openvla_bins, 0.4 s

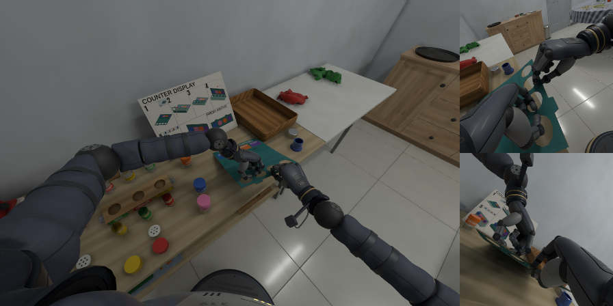R 163 74 640, -31 -1 95, -32 -94 -11, 0, tips 16 42 123, 17 53 123, 6 44 65, -9 41 57, -21 41 52. L 87 93 650, 16 86 48, -87 36 -34, 2, tips 18 -35 106, 18 -59 107, 6 -45 62, -10 -43 56, -22 -42 51. Base. Camera 657, 0 -65 -76

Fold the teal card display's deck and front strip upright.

128 128 128 128 128 128 0 128 128 128 128 128 128 128 129 127 128 130 127 128 128 128 128 128 128 128 128 128 23 128 132 128 127 125 128 128 130 134 128 130 131 128 129 130 128 128 128
